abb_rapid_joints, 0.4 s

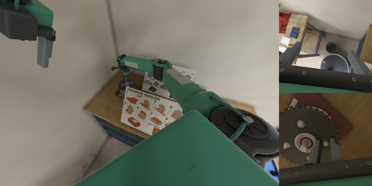R joints 77 21 -88 40 -97 79 -67, 795 -268 115, 0 -1 -100, 100 -5 0, 21. L joints 151 15 -105 106 134 -115 -66, 379 100 619, 10 59 -80, 64 -66 -40, 110. Torso joints 806. Base. Head -30 49. Camera 124 -40 714, 57 -33 -75, -50 -87 0
T_ROB_R: MoveAbsJ [76.9,20.5,-88.1,40.2,-96.6,78.7,-66.9], vmax, fine, tool0;
T_ROB_R: g_MoveTo 21.1;
T_ROB_L: MoveAbsJ [150.9,15.3,-105.2,106.4,133.5,-115.3,-65.8], vmax, fine, tool0;
T_ROB_L: g_MoveTo 110.0;
Set_torso [806.4];
Set_base [0.0,0.0,0.0];
Set_head [-29.8,48.7];

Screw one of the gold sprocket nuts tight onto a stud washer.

T_ROB_R: MoveAbsJ [77.2,20.7,-89.0,40.5,-95.8,78.1,-121.3], vmax, fine, tool0;
Set_base [0.1,0.0,0.0];
Set_head [-29.7,48.8];
